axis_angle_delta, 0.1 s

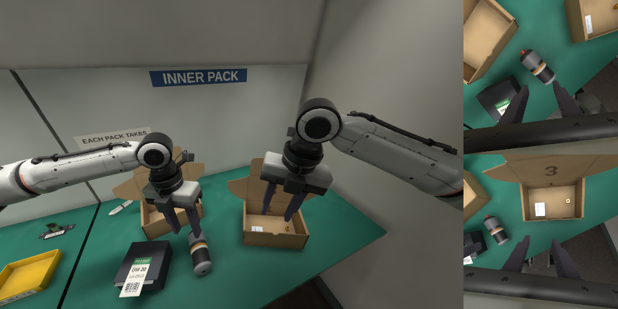R 436 -69 245, 6 10 -99, -14 -98 -11, 49. L 398 172 173, -4 -11 -99, -10 -99 11, 54. Base. Camera 159 12 589, 84 11 -53, 13 -99 0

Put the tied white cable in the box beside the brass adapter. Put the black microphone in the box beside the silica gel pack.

right position: -0.2 1.0 -0.6; rotation: -0.07 -0.36 0.93 2.1
left position: 0.2 1.2 -0.1; rotation: -0.44 -0.06 -0.89 0.6
base: 0.0 0.0 0.0
